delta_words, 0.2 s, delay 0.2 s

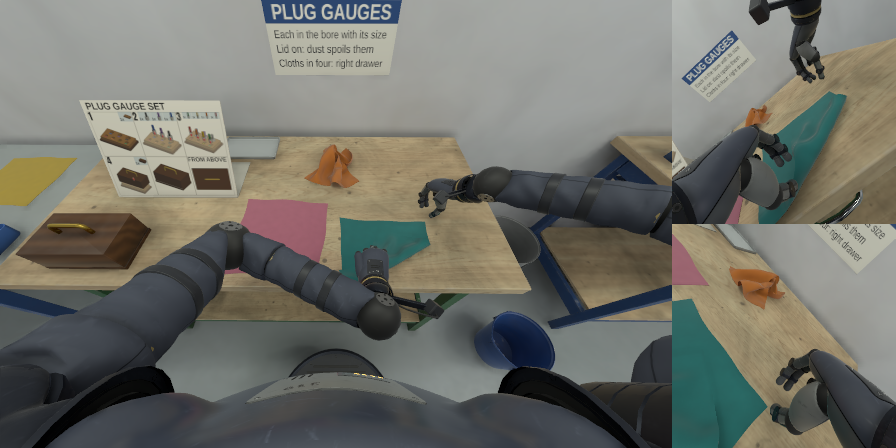R 280 525 432, 0 100 0, -30 0 95, 26, tips 15 27 124, 24 67 125, 6 67 126, -10 40 66, -21 39 59. L 101 547 247, 3 96 29, -9 29 -95, 25, tips 15 -27 124, 23 -67 125, 6 -67 125, -10 -40 66, -21 -39 60. Base. Head 0 54. Camera 1494, 0 81 58, 100 0 0

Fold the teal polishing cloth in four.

R left 1 down 1 near 1 open 1t500500500i500500500r501500500l500500500 L left 2 up 20 away 7 open 1t500500500i500501500m500500500r500500500l500500500 B500500500
